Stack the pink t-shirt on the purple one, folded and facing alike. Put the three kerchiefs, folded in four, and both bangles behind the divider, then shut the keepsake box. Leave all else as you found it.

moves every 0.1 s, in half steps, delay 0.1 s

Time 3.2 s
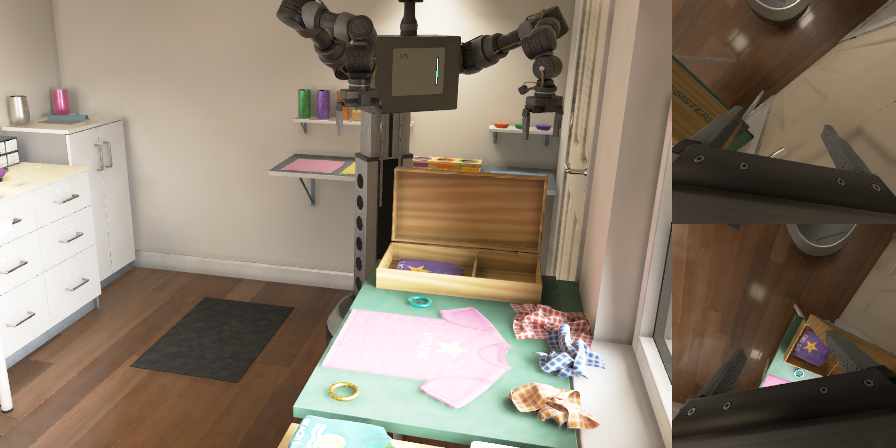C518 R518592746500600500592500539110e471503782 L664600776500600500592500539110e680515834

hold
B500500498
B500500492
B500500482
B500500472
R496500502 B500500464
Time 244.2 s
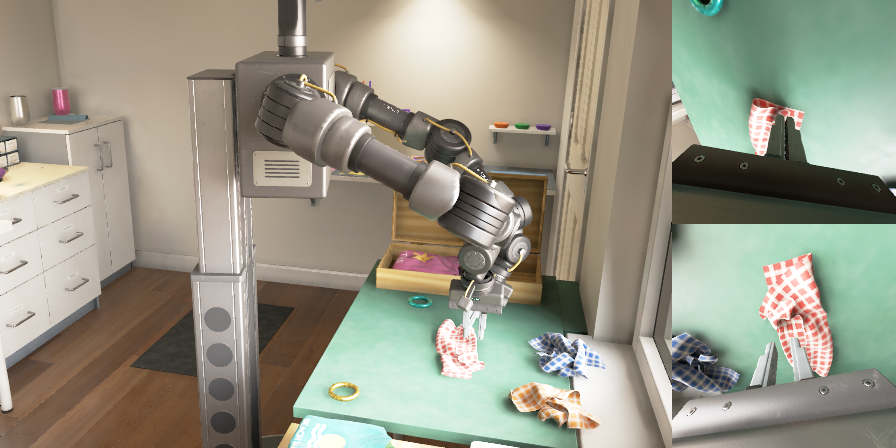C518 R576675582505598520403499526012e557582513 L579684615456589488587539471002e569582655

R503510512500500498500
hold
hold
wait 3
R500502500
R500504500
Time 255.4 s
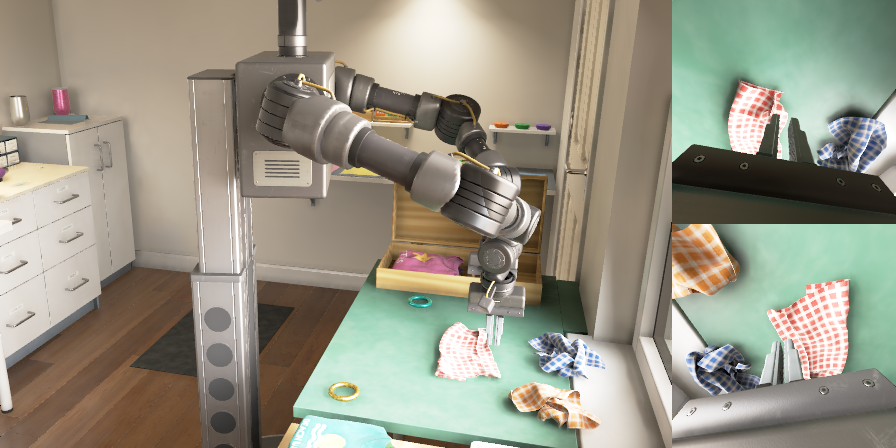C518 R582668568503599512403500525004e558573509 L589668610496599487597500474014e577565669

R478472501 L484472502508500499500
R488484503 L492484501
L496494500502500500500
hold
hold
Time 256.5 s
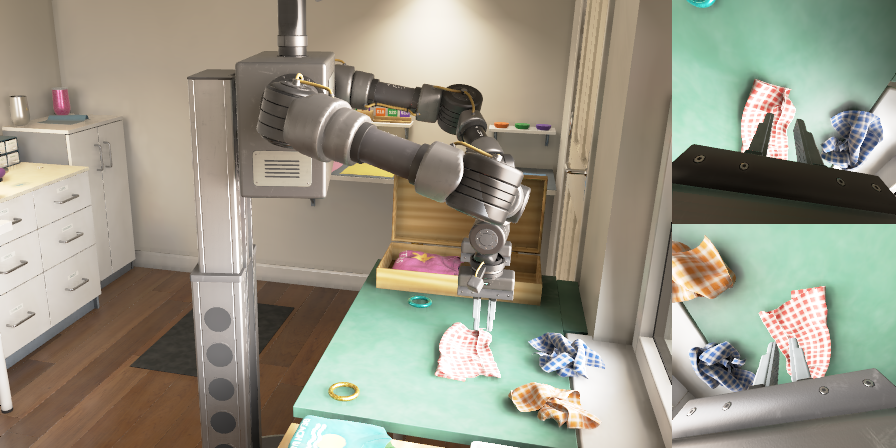C518 R578663568503600508403500525030e559571509 L586663610498600491597500474043e577562667

R500500500500500500540 L498500500500500500529
R500500500500500500528
hold
hold
hold
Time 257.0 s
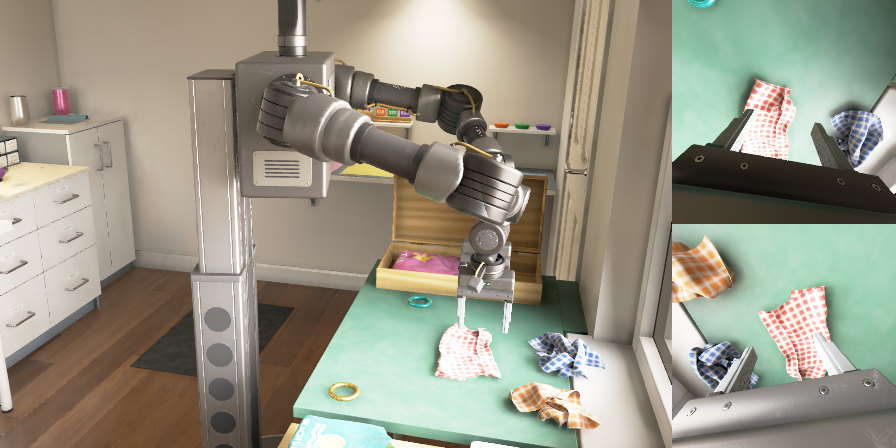C518 R578663568503600508403500525079e559571509 L586663610498600492597500474080e577562667

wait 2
R500502500500500502460 L500502502500500500460
R502506498500500504460 L502506504502500500460
R507516495499500508460 L503516506504500498460
R511526493497500512460 L505526511506500499460
R513534489496500516460 L507536513508500497464
R515540490496500518473 L508542515508500497500
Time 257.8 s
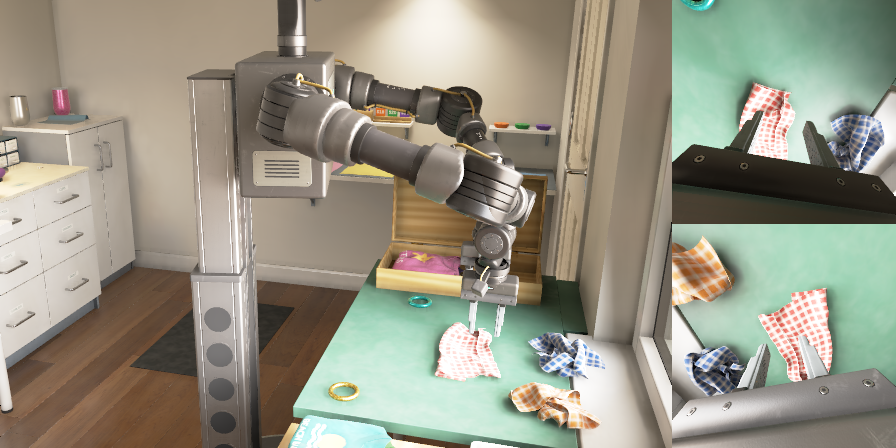C518 R579666567497600507403496525034e560572511 L587665611498600494597500474048e577564666

R513540489496500514500 L507542513508500497500
R509540493497500510500 L503540510
R504536496497500506500 L502536504
R502534498 L502534502502500500500
R502528500 L502530502
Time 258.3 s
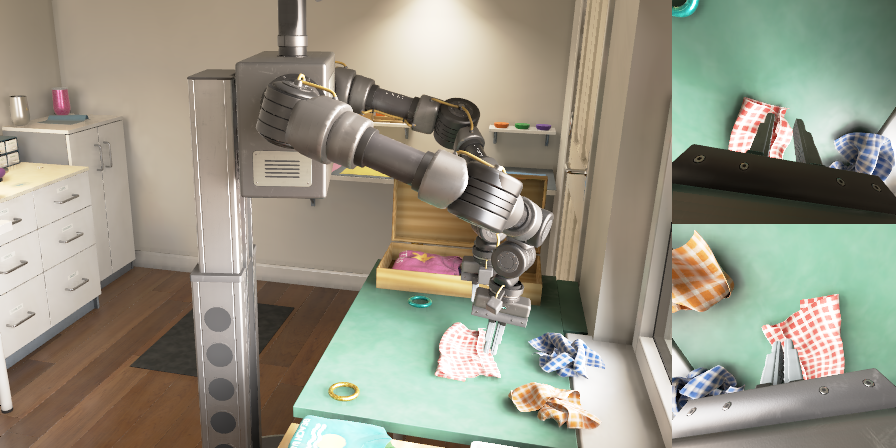C518 R582676565486599504404485526004e562578519 L588677614500600499597500475027e574572661

R502524500 L500524500
R502514500 L498514500
R500508500 L500506500
L500502500
hold
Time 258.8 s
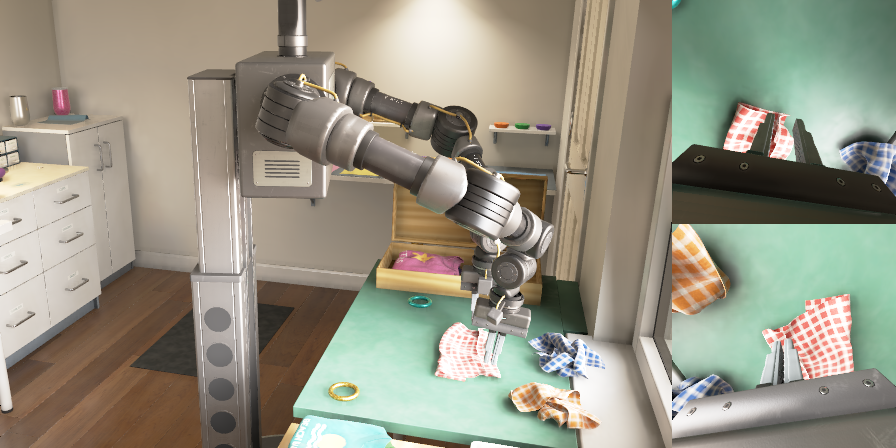C518 R582681565486599504404486525004e561581521 L588681614499600500597501474027e573575660

hold
hold
L498502502
L498506500
L498512500
L500518498
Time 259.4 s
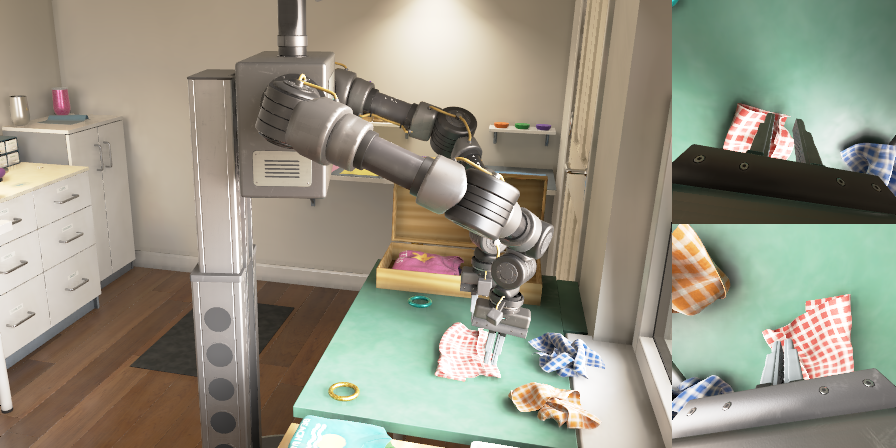C518 R582681565486599504404486526004e561581521 L588682614500600500597500474027e573575660

L500522498500500498500
L498522498e490528501
L498516498e492522503
L500510502e496512502
L500504500
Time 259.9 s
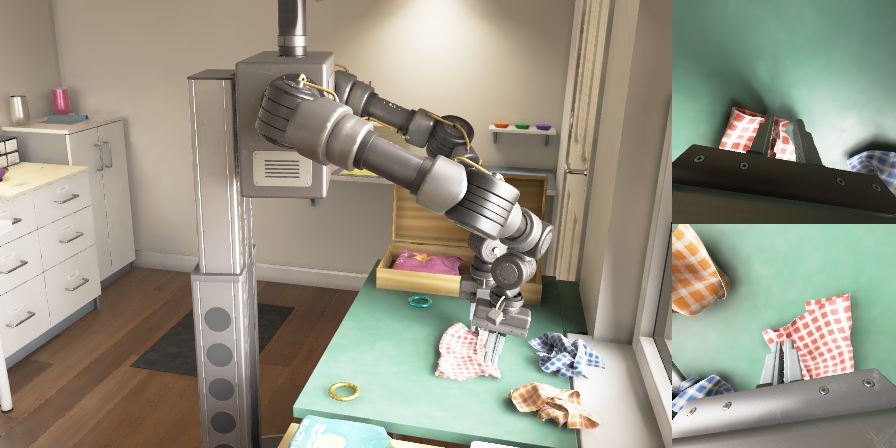C518 R582681565486599504404486526004e561581521 L588687613500600500597500474027e571580659

hold
hold
hold
L500500500500500500494
hold
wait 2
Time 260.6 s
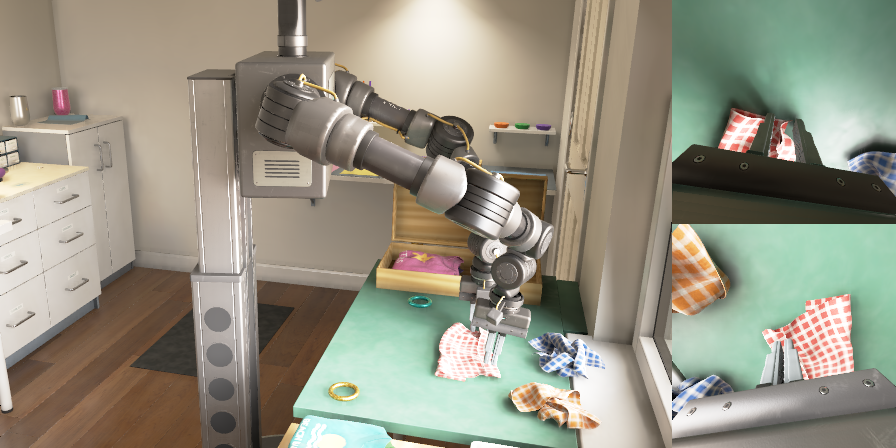C518 R582681565486599504404486526004e561581521 L588687613500600500597500474027e571581659

hold
L500500500498500500494
hold
L500500500500500500495
hold
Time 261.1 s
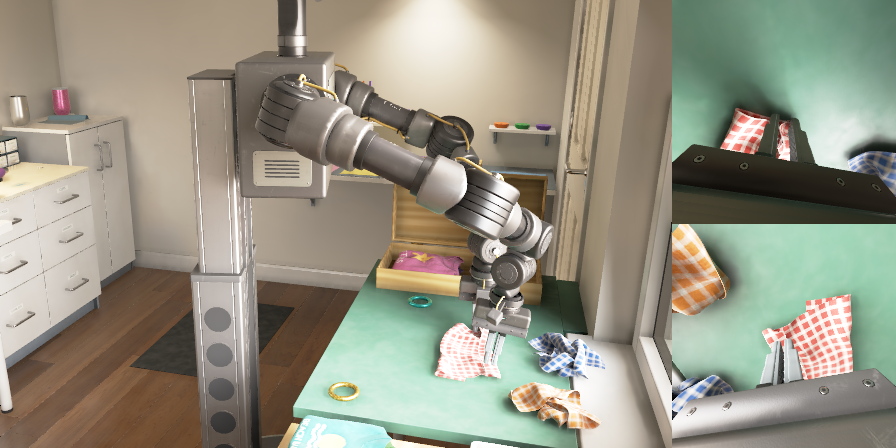C518 R582681565486599504404486526004e561581521 L588687613500600499597500474010e571581660

L500500500500500500497
hold
L500500502500500500497
hold
hold
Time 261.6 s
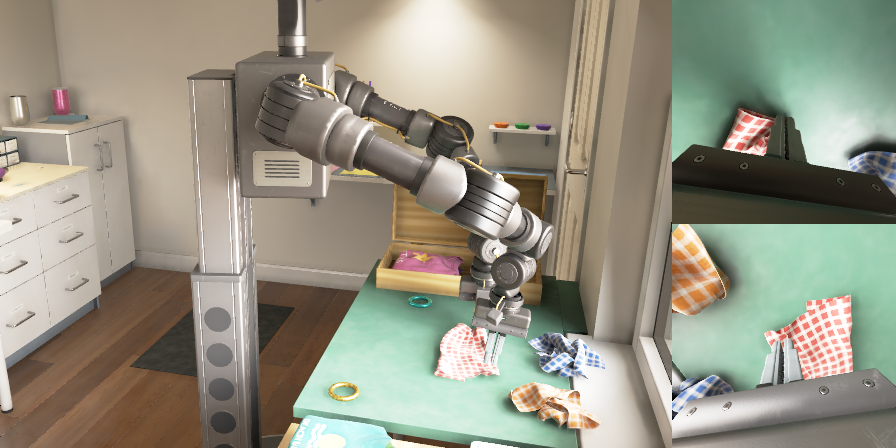C518 R582681565486599504404486526004e561581521 L588687613500600500597500474002e571581659

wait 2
R500502500 L500498500500500500504
R500504500 L502496500
R500508500 L502492500
R500512500 L504490500
R500518500 L506486503
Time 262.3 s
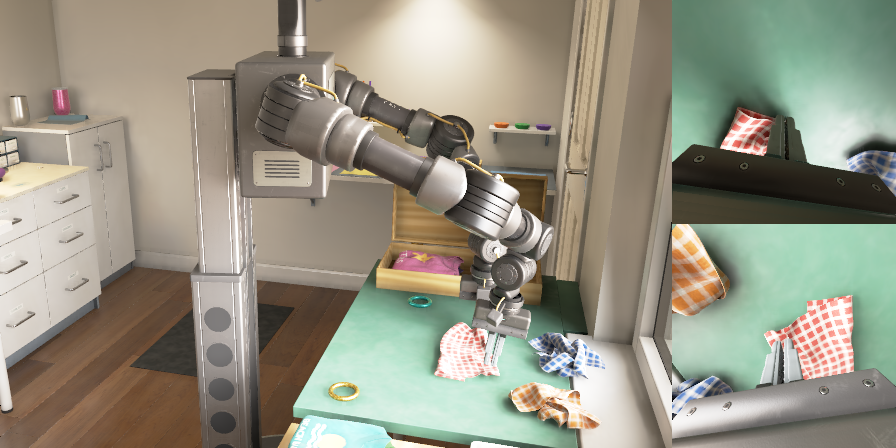C518 R582682565486599504404486525004e561581521 L588686613500600500597500474002e571580660

R500520500 L506484503
R500520500 L506484503
R500516502 L504486500
R500510500 L504490500
R500506500
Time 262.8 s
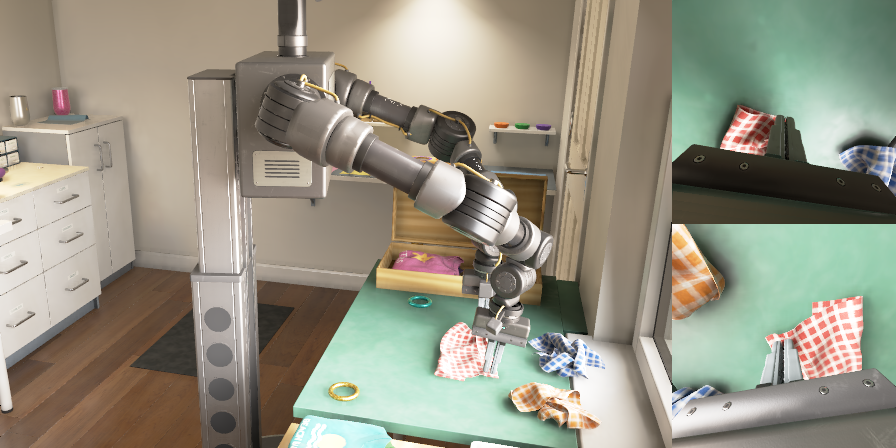C518 R582687565486599504404486525004e561584523 L590682614500600500597500474002e572577661

hold
hold
R500502500
R502502498 L502500500
R506502497 L508500499
R513502495 L514498498
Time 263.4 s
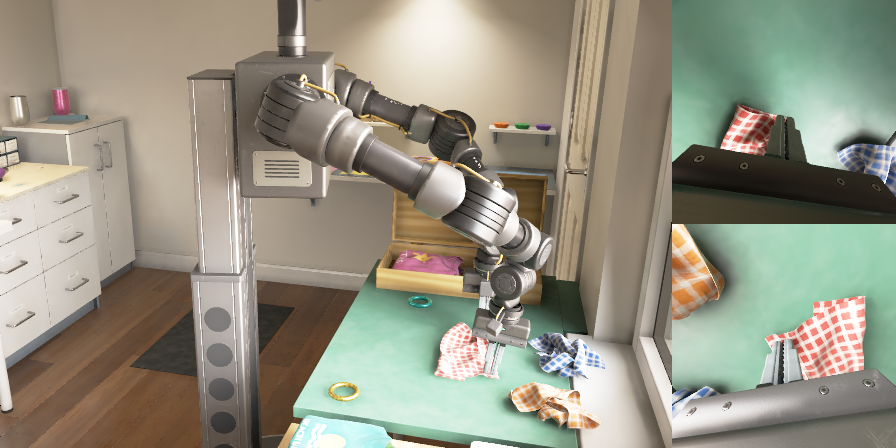C518 R583687565486599504404486526003e561584523 L590682614500600500597500474002e572577661

R519502494 L519500496
R521502492 L523500497
R523502493 L523500497
R523502493 L525500497
R523504493 L523500497
